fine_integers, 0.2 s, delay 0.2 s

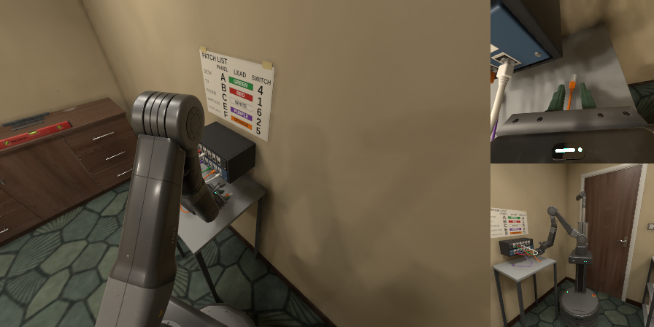R 156 -537 39, -11 -73 -68, -88 39 -28, 28. Base. Head -67 42. Camera -138 -80 718, 29 -69 -67, -92 -38 0
15615,-53721,3944,12433,-21687,8581,2810,0,0,0,-11772,7319

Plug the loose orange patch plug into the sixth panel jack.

15399,-55259,2384,12308,-21756,8513,2810,-4,0,0,-11769,7319
